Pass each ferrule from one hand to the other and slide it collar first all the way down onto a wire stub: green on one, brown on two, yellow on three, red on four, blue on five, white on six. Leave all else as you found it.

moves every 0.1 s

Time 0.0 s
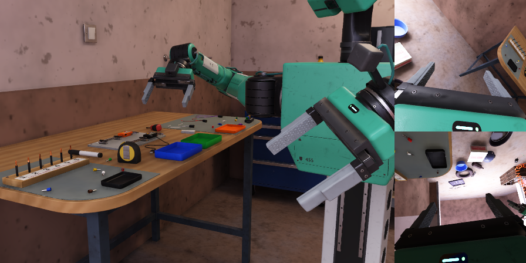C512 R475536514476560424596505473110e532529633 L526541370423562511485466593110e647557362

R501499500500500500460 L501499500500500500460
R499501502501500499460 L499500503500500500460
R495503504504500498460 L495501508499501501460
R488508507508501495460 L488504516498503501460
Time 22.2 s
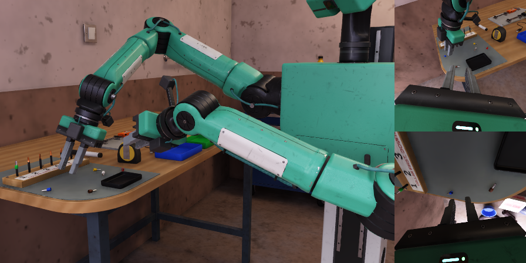C512 R417574479464591478591528469022e467485570 L460552462431541560572534560022e578560394

R535508487479527488500
R527506490483521490500
R518503493489513493500
R511501497494507496500
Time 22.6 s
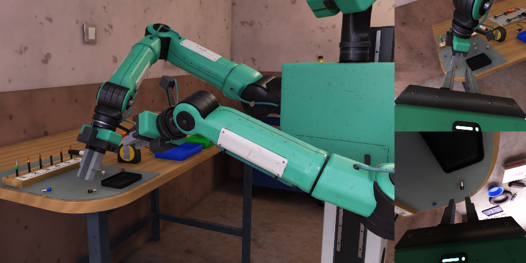C512 R428577474469589465579503438022e467490575 L460552462431541560572534560022e578560394

R505500499498503498500
hold
hold
R501502500
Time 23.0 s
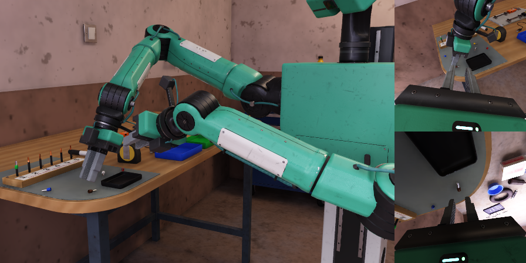C512 R429577474470589465577501436022e467490575 L460552462431541560572534560022e578560394

R502506500
R502511500
R501513501
R501511501
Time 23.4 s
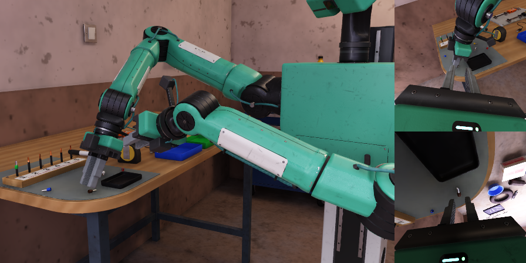C512 R429582474470589465577501436022e465492574 L460552462431541560572534560022e578560394

R501508500
R501504500500499501500
R502502501500499501484
R502500501
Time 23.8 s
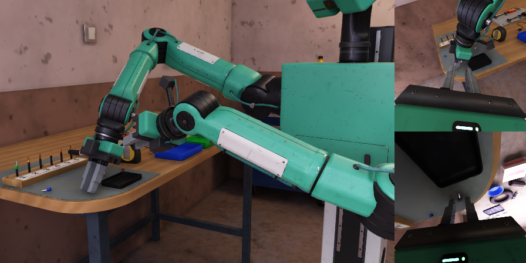C512 R429585474470588464578501437013e465493573 L460552462431541560572534560022e578560394

hold
hold
hold
R501496500
R502492500500499500500
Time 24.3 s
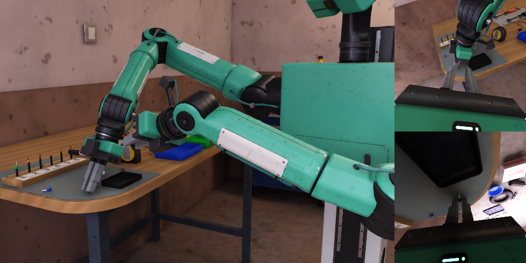C512 R429584474470588464578501437009e465493574 L460552462431541560572534560022e578560394

R503485500502494499500
R505482500504488499500
R507484499506480499500
R510490499508472499500
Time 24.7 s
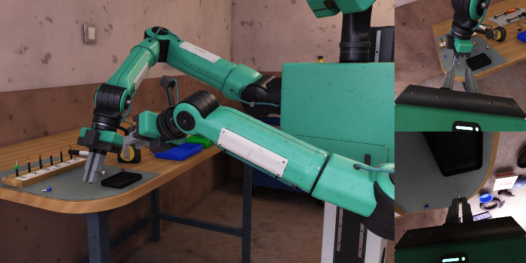C512 R431578474479591465590504456009e466492575 L460552462431541560572534560022e578560394

R511496500508464498500
R512499500507460497500
R512499500505458497500
R513499500503458497500
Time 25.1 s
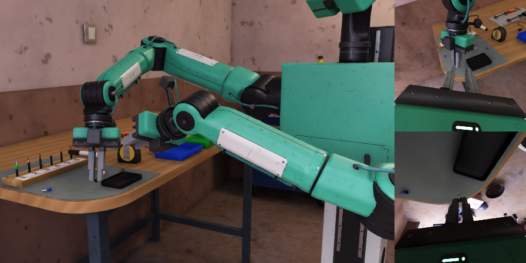C512 R436578473502595469599502514009e463499576 L460552462431541560572534560022e578560394

R513501501500458496500
R513502500498458495500
R512505500496458495500
R512508500494460495500
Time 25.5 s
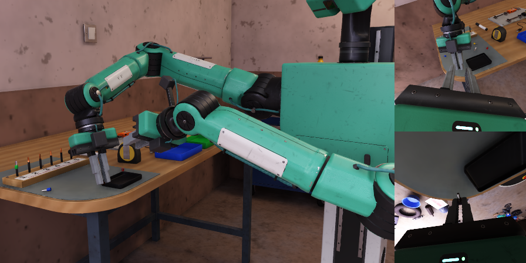C512 R441580473527593476573497569009e459504571 L460552462431541560572534560022e578560394

R510510501493467495500
R508510501493475496500
R506508501495483497500
R504505500497491498500
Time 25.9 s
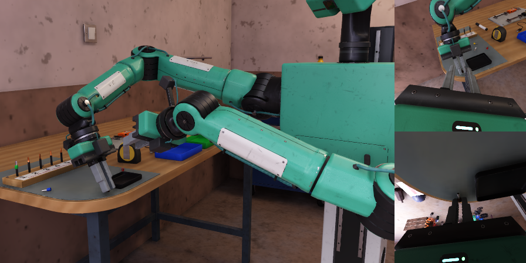C512 R443584473540589480546500589009e457507567 L460552462431541560572534560022e578560394

R502502500499496500500
hold
hold
hold
R502499501500500500513
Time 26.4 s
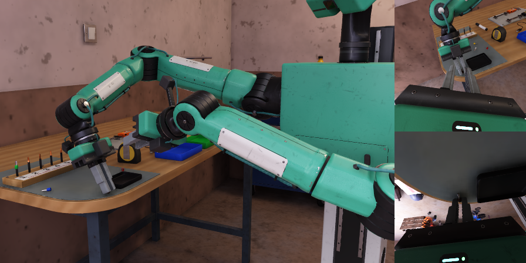C512 R443585473540589480544500590009e456507566 L460552462431541560572534560022e578560394

hold
R501499500
hold
R501497500
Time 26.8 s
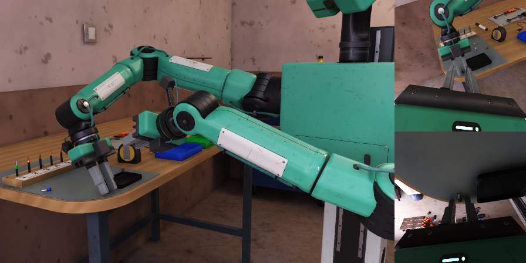C512 R443585473540589480544500590022e456507566 L460552462431541560572534560022e578560394

R501492501
R499485502499501500500
R498478502498501499500
R496475502494502498500 L500501501501499499500
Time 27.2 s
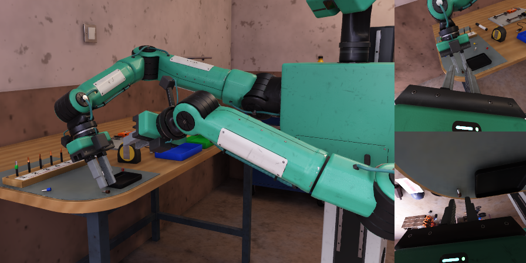C512 R443580473541589478545501590022e457507568 L460552462431541560572534560022e578560394

R495476501490504496500 L497505503502497498500
R494479502485507493500 L490513508503494496500
R492481502479509491500 L483522513506489493500e488508518
R491481502476510490500 L476530518508485490500
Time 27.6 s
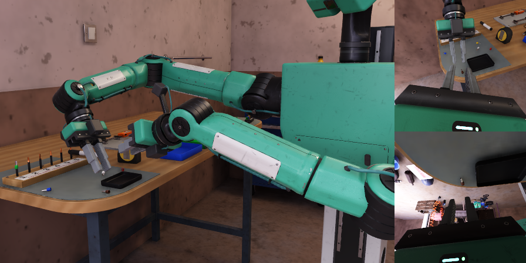C512 R440571474546577456553516583022e460517579 L455558465429543555568526568022e575562398

R490480501475511490500 L471537522510482488500
R491481501477510490500 L472537521510482489500
R493483502480508491500 L477532518509484490500
R496487501485506494500 L484523512506488493500
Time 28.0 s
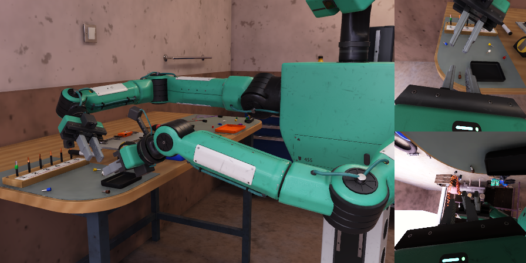C512 R435563474547551428567532567022e465531589 L443573473424548544552505585022e568566411

R498492501491504496500 L491513507503492496500
R500495500496502498500 L497505503502496498500
R501497500 L500501502
hold
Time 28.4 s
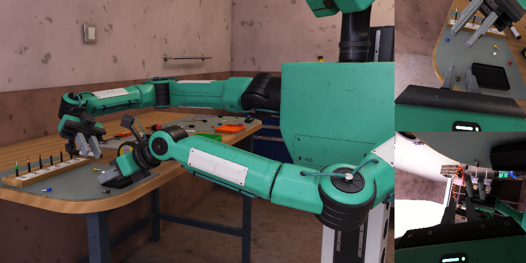C512 R434561474546543422571535561022e466535591 L440577475423550540546499589022e566567415

hold
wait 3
R502499500 L502498499
hold
R502499500
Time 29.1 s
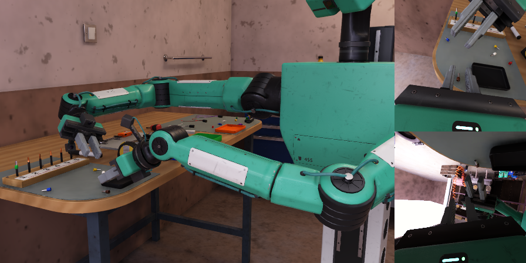C512 R434561474546543422571535561022e466534591 L440577475423550540546500589022e566566415

R502499500499500500500 L501499500
hold
hold
L502503501
